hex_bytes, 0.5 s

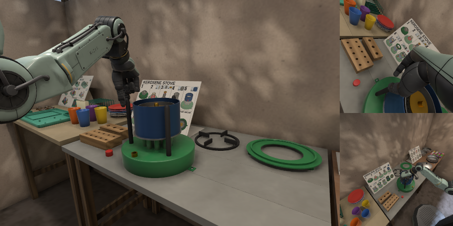R -173 129 715, 0 100 0, 11 0 99, 12, tips 21 33 149, 21 77 151, 8 53 89, -14 48 80. Base. Camera 357, -1 25 97, 100 3 0

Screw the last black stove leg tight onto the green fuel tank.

76F76C7EE7EB8043B2F2D7EC8097F98018047F3800800800800800800800800800
